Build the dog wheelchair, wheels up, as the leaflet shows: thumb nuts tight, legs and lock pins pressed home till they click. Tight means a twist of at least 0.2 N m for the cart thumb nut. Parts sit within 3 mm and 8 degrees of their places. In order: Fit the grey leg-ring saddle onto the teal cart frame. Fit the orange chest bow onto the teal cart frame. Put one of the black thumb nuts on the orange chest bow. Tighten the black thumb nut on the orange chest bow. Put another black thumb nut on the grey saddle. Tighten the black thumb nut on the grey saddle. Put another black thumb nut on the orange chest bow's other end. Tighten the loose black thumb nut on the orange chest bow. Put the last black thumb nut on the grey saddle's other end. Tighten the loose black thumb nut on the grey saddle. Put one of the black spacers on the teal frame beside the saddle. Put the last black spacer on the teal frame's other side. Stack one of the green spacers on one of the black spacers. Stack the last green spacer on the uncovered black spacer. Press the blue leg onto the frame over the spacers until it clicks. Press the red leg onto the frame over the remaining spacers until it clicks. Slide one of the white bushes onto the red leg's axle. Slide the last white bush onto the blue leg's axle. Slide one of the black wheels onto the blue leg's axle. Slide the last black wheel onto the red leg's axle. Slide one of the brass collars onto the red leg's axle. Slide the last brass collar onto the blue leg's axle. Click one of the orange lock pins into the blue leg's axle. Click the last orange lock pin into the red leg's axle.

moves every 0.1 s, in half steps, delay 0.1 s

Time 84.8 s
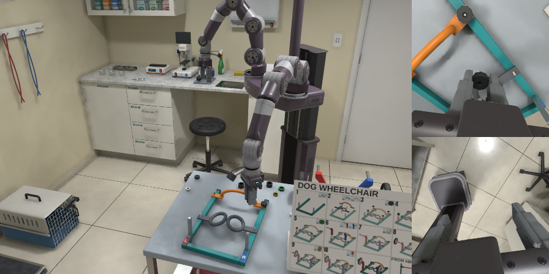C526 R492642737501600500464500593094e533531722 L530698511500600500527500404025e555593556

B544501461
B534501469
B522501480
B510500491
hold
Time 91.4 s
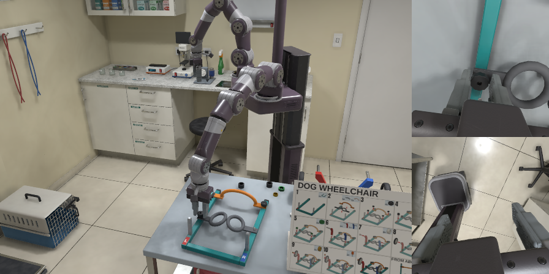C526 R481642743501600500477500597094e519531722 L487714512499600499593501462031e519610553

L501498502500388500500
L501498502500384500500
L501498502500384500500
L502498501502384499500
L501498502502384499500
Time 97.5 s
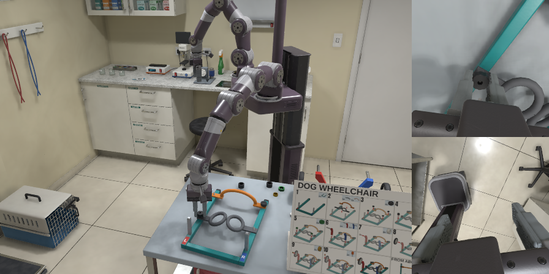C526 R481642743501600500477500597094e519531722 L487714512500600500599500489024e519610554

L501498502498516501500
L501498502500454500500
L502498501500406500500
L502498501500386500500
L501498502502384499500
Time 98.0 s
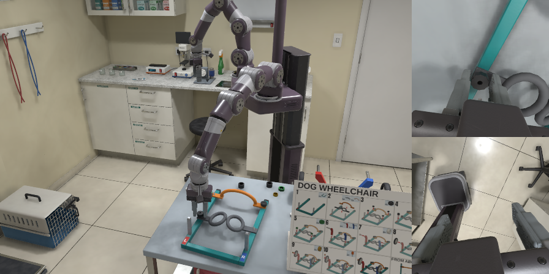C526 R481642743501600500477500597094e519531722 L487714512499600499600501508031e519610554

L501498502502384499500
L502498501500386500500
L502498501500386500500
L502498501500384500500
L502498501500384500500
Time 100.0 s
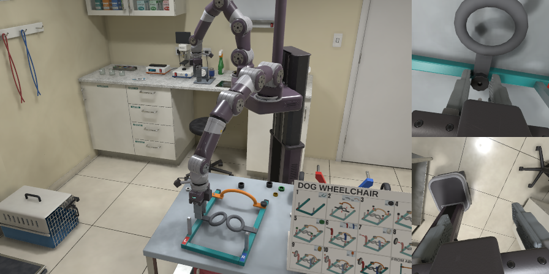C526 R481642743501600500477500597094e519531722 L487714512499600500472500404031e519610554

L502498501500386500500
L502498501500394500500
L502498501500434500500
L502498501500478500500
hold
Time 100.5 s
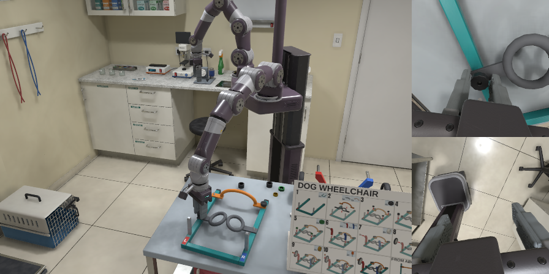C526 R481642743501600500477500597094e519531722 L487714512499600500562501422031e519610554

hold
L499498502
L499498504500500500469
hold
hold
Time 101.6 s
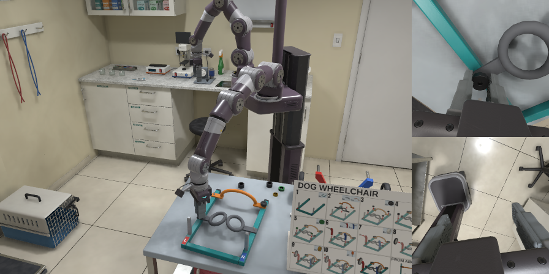C526 R481642743501600500477500597094e519531722 L487714512499600500530500405025e519610554

L501496502498614501500
L501496502499616502500
L501498502501616502500
L501498502500616500500
L501498502498616501500
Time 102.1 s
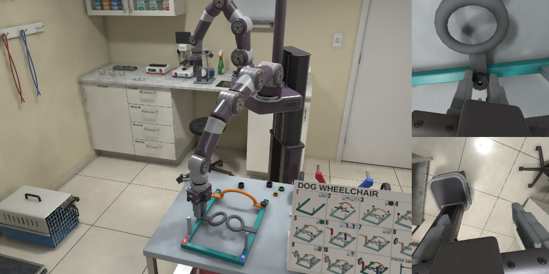C526 R481642743501600500477500597094e519531722 L487714512499600500428499430025e519610554

L501498502498616501500
L501498502498616501500
L501498502498616501500
L501498502500616500500
L501498502500616500500
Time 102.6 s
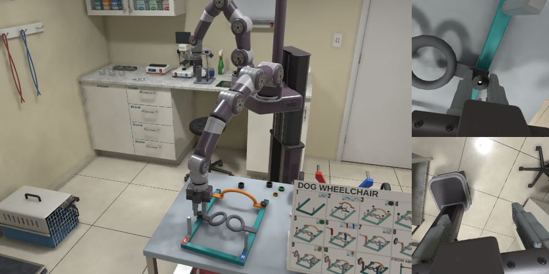C526 R481642743501600500477500597094e519531722 L487714512499600499406499534025e519610554

L501498502499614502500
L501498502499616502500
L501498502500616500500
L501498502498616501500
L501498502498616501500
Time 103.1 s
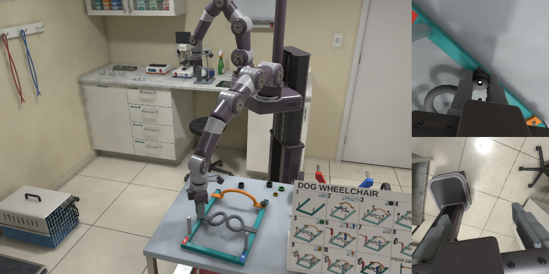C526 R481642743501600500477500597094e519531722 L487714512499600500489500599024e519610554

L501498502498616501500
L501498502498614501500
L501498502498614501500
L501498502499616502500
L501498502499616502500
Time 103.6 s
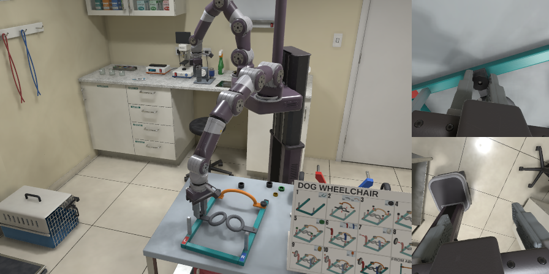C526 R481642743501600500477500597094e519531722 L487714512500600500590500544024e519611554

L501498502499614502500
L501498502499608502510
L501498502499566502507
L501498502499522502500
hold
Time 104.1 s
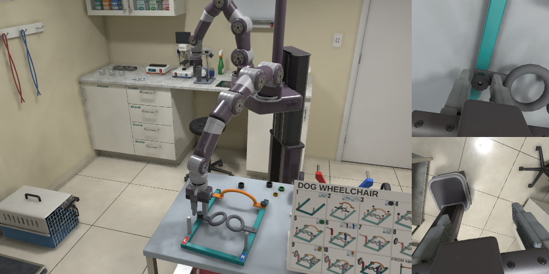C526 R481642743501600500477500597094e519531722 L487714513500600500593500462032e519611554

L502498501501492502500
L502498501500450500500
L502498499500406500500
L501498502500388500500
L502496501500386500500
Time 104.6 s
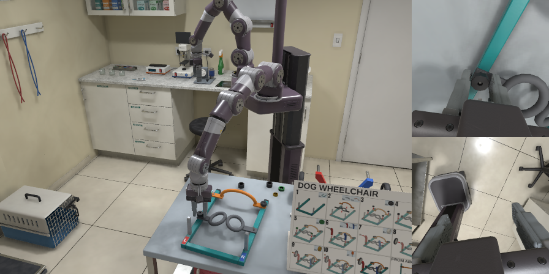C526 R481642743501600500477500597094e519531722 L487714512499600500600501509031e519610554

L502496501500384500500
L501498502502384499500
L501498502502386499500
L502498501500384500500
L502498501500384500500
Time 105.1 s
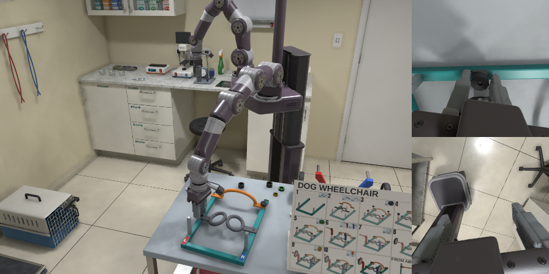C526 R481642743501600500477500597094e519531722 L487714513499600500547501588031e519610554

L501498502502384499500
L501498502502384499500
L502498501500386500500
L502496501500386500500
L502496501500384500500
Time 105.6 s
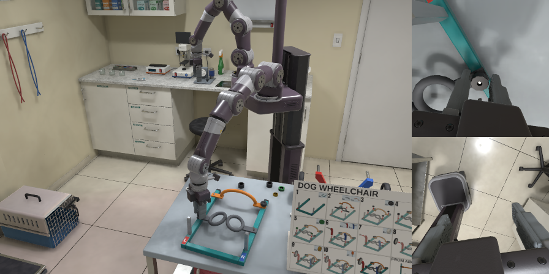C526 R481642743501600500477500597094e519531722 L487714512499600500441500581031e519610554

L502498501500384500500
L501498502502384499500
L501498502502384501500
L501498502500386500500
L502498501500384500500
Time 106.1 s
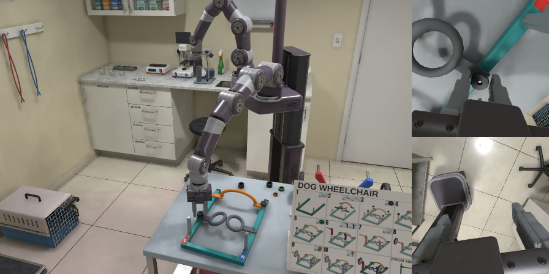C526 R481642743501600500477500597094e519531722 L487714513499600500402499483031e519610554

L502498501500384500500
L502498499500384500500
L501498502500386500500
L501496502500386500500
L501496502500384500500
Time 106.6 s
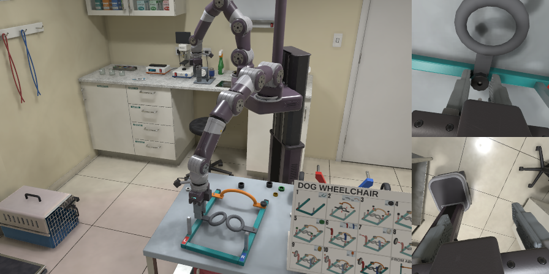C526 R481642743501600500477500597094e519531722 L487714513499600500472500404031e519610554

L502498501500384500500
L502498501500394500500
L502498501500434500500
L501498502500478500500
hold
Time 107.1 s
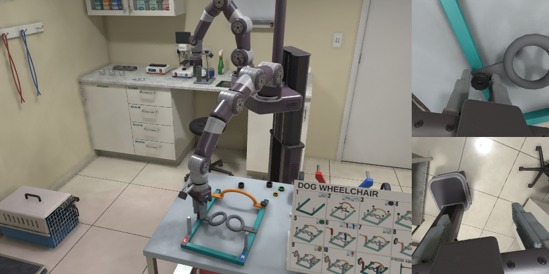C526 R481642743501600500477500597094e519531722 L487714512499600500562500421031e519610554

hold
hold
L501498502500500500469
hold
hold
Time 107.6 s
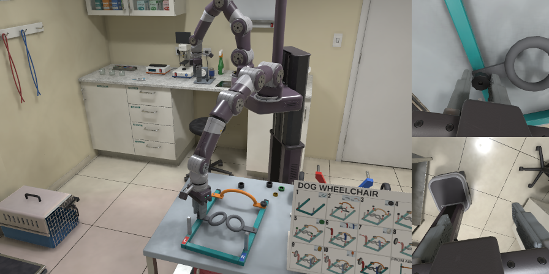C526 R481642743501600500477500597094e519531722 L486714513499600500563500422026e519610554

hold
L501496502500508500500
L501496502500550500500
L501498502498594501500
L501498502498612501500
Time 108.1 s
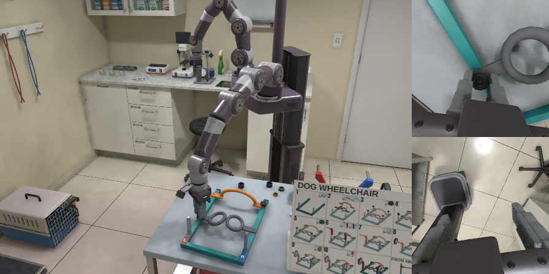C526 R481642743501600500477500597094e519531722 L486714513499600500530500405025e519610554

L501498502498616501500
L501498502498616501500
L501498502498616501500
L501498502498616501500
L501498502498614501500
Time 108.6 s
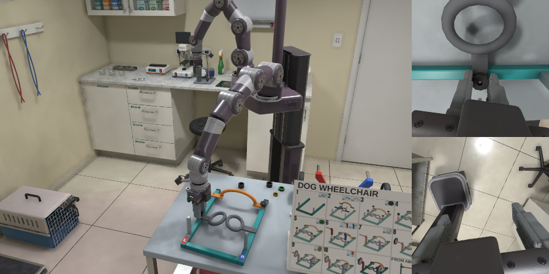C526 R481642743501600500477500597094e519531722 L486714513499600500436499423025e519610554

L501498502498616501500
L501498502498616501500
L501498502501616502500
L501498502501614502500
L501498502498616501500
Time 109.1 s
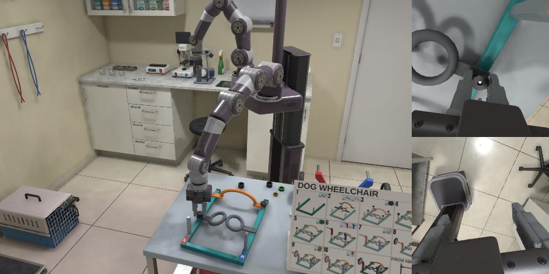C526 R481642743501600500477500597094e519531722 L486714513499600500403499524025e519610554

L501498502499616502500
L501498502501616502500
L501498502500616500500
L501498502498616501500
L501498502499616502500
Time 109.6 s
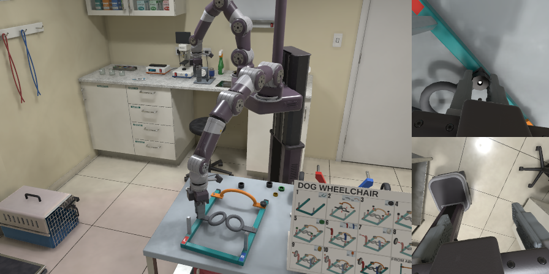C526 R481642743501600500477500597094e519531722 L487714513499600500490500599025e519610554

L501498502498616501500
L501498502498616501500
L501498502498616501500
L501498502498616501500
L501498502498616501500
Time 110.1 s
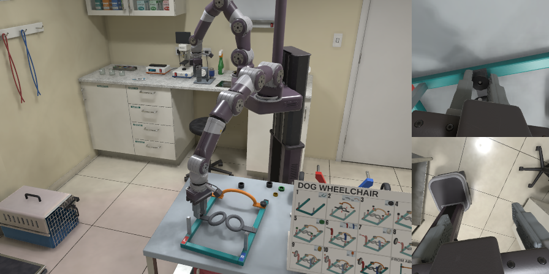C526 R481642743501600500477500597094e519531722 L486714513499600500578501562025e519610554

L501498502499614502500
L501498502499616502500
L501498502499608502510
L501498502499566502506
hold
